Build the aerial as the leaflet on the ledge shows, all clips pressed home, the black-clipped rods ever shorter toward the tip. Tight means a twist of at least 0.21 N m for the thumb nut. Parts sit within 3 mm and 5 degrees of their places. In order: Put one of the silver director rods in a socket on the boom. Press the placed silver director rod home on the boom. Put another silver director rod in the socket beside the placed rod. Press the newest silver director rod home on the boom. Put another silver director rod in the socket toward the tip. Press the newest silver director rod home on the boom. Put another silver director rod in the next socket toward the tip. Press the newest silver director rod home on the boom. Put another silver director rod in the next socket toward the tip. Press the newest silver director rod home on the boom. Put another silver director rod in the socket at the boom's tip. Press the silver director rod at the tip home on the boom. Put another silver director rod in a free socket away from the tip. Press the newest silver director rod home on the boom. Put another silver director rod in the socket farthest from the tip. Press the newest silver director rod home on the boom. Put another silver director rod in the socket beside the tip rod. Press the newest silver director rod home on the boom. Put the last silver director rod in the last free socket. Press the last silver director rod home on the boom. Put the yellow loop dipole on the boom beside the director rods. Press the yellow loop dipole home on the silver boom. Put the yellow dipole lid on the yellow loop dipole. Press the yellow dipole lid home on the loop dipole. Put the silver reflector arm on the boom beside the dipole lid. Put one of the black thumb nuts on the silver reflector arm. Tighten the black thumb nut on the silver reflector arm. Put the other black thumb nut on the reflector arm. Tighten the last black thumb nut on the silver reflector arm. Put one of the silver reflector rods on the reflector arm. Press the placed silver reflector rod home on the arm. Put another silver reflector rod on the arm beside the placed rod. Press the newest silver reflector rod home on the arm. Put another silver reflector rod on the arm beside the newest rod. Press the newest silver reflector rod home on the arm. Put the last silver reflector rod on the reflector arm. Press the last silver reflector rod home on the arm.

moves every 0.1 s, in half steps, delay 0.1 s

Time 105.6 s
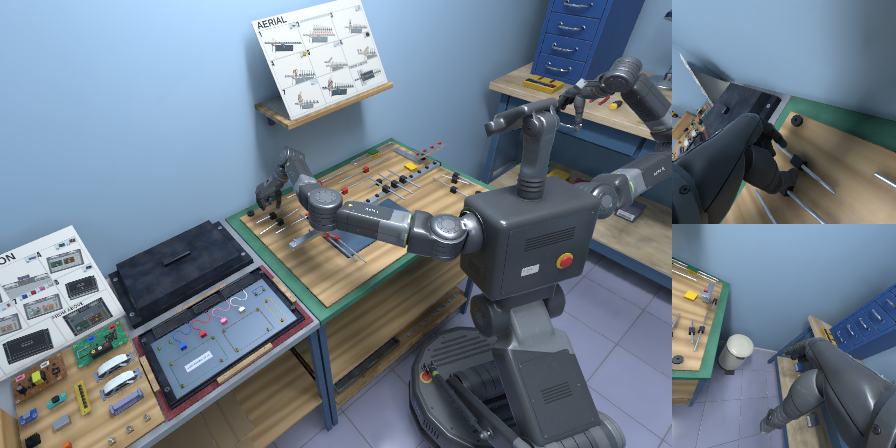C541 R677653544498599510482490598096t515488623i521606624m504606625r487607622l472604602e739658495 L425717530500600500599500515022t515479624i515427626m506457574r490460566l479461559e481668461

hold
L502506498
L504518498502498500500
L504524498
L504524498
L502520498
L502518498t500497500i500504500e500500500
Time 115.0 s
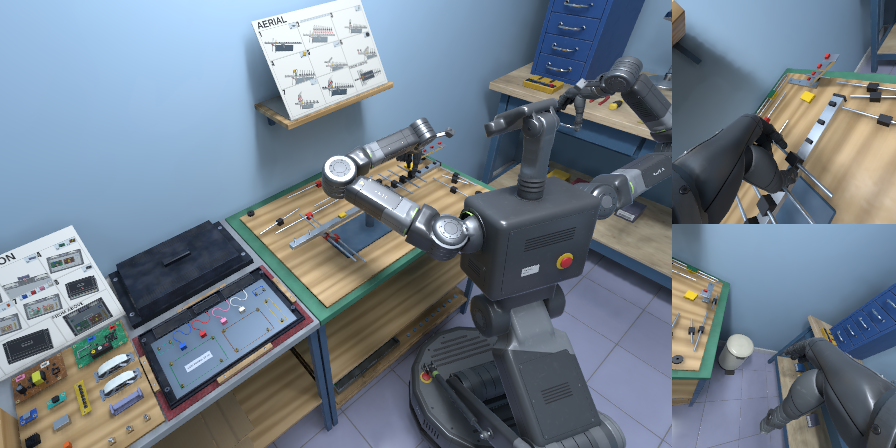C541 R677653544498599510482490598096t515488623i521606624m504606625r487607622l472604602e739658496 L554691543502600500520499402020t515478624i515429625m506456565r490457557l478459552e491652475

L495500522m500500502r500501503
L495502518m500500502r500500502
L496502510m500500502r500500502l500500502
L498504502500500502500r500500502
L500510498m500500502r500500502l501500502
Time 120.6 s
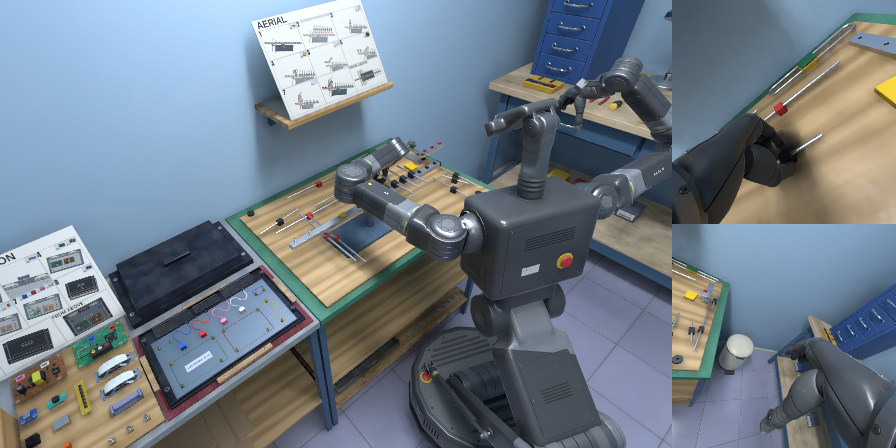C541 R677653544498599510482490598096t515488623i521606624m504606625r487607622l472604602e739658496 L528727575500600500562500421005t515468624i516438625m507456574r490460565l479461559e499668490

Lm500500497r500500497l501500497
L500494498m500500497r500500497
L500488498m500500497r500500497l501499498
L500478498500502498500m500500497r500500497l500500498
L500470498500504498500
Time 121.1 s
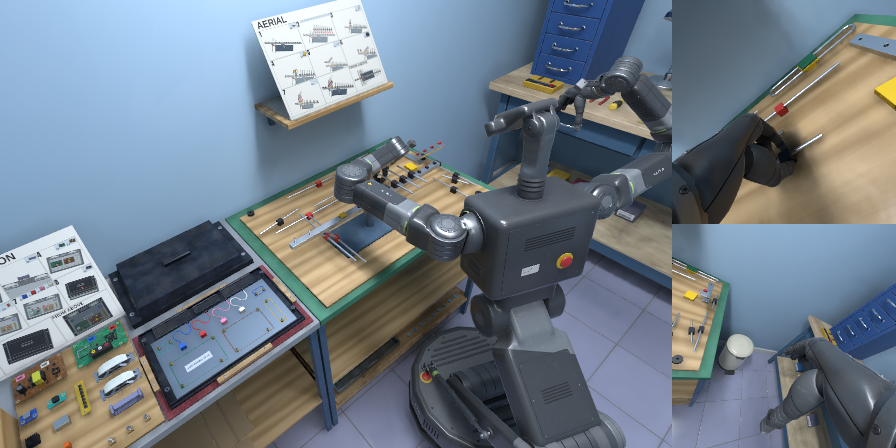C541 R677653544498599510482490598096t515488623i521606624m504606625r487607622l472604602e739658496 L528726575500600500562500421004t515467624i516439625m507456569r490460560l479460555e499668490

L502464496500510500500m500500497r500499497l500500498e498476494
L504462496500516500500e496478492
L506466496500522500500t502488496m500500497l500499498
L508474496500524500500
L510478496502528500500m500499498r499499499l500499499
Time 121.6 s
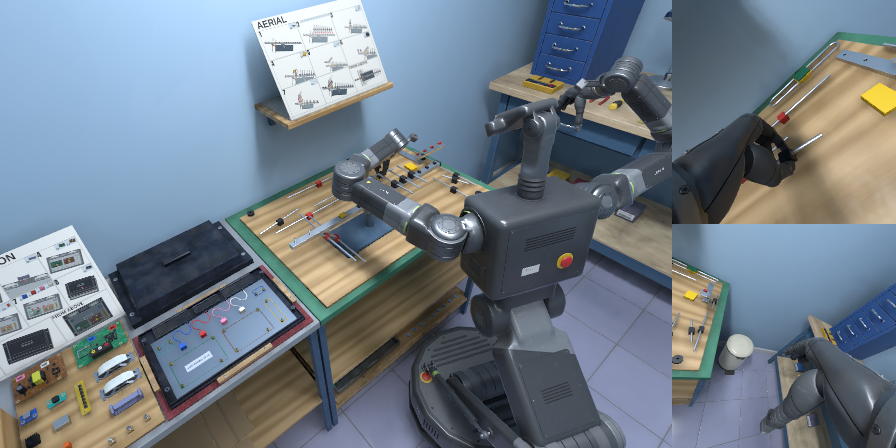C541 R678653544498599510482490598096t515488623i521606624m504606625r487607622l472604602e739658496 L529717575500600500550500414004t515467624i516439625m507456565r490459557l479460552e497664488

L514478493500532500500
L518476491500534500500
L522472493500536498500r500498499l500499499
L530466491500538498500
L536456489502538500500e498480492
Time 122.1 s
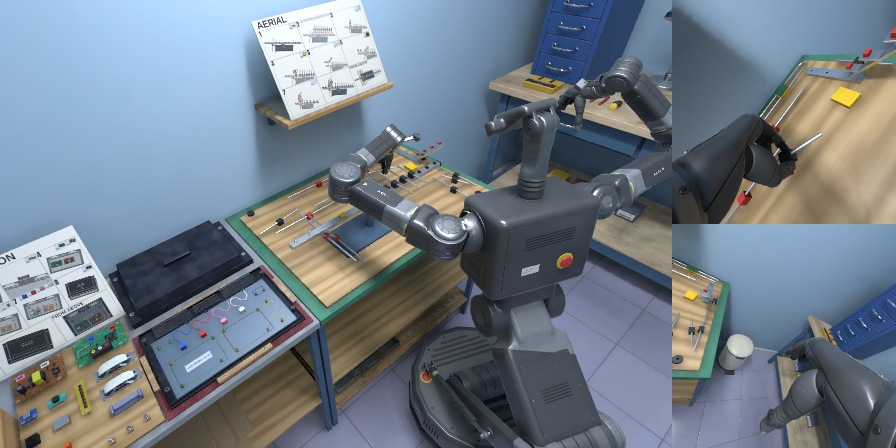C541 R677653544498599510482490598096t515488623i521606624m504606625r487607622l472604602e739658496 L534711574501600500522499403005t516467624i516439625m507455563r490458556l478458551e494663484

L543446484502538500500
L547440478500538500500
L547438470500538498500
L543444462500538498500
L534454457500538500500
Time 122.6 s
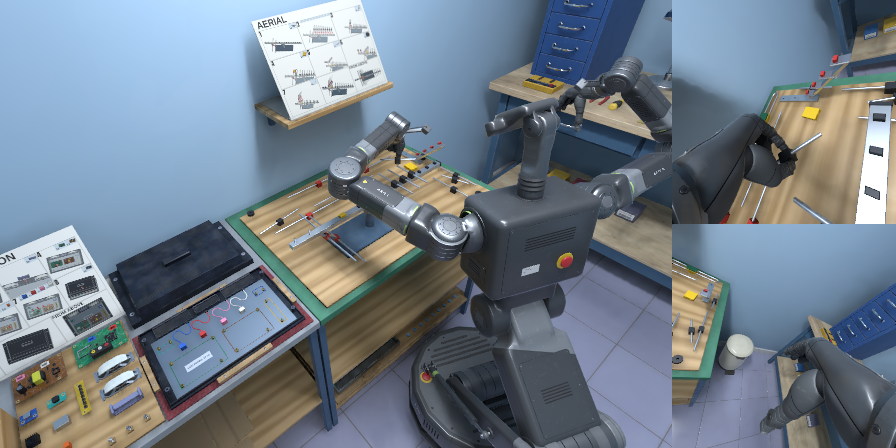C541 R678653544498599510482490598096t515488623i521606624m504606625r487607622l472604602e739658495 L546697569501600500488500401005t516467624i516439625m507455563r490457556l478458551e494658483

L530464455500538500500
L526474457500538500500
L525480461500538498500
L523484463498538498500
L523488465500538500500e496500494
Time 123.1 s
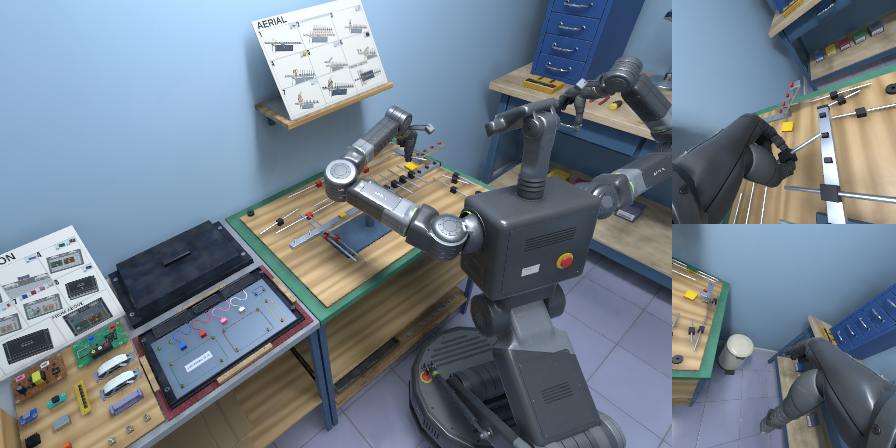C541 R677653544498599510482490598096t515488623i521606624m504606625r487607622l472604602e739658495 L554690558501600500454501411005t516467624i516439625m507455563r490457556l478458551e492658479

L523490467500536500500
L521492469500534500500
L519498473500530500500
L515502477500526500500
L511506482500520498500
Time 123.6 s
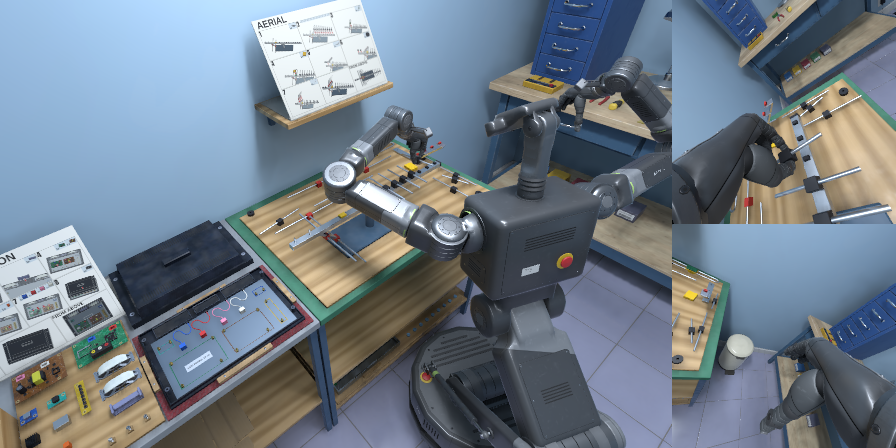C541 R677653544498599510482490598096t515488623i521606624m504606625r487607622l472604602e739658495 L560688551500600500429500429005t516467624i516439625m507455563r490457556l478458551e491659479

L509508484500516498500
L506510488500510500500
L504512494
L500508496498502500500
L500504498
